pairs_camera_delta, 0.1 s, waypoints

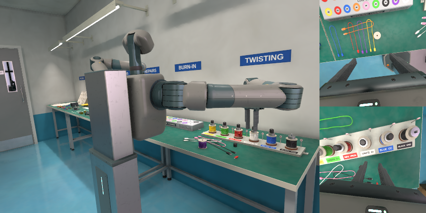R 544 127 1088, 7 99 16, 39 12 -91, 42. L -128 -58 1510, 6 99 16, 68 7 -73, 128. Base. Camera 456, -6 -99 -16

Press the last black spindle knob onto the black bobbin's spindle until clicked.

R: position x=-63 y=+17 z=+28 rotation rx=+0.1 ry=-0.5 rz=+0.5 grip=+1 | L: position x=+1 y=+0 z=+0 rotation rx=+0.1 ry=+0.0 rz=-0.1 | base forward=+0 left=+0 turn_left=+0.0
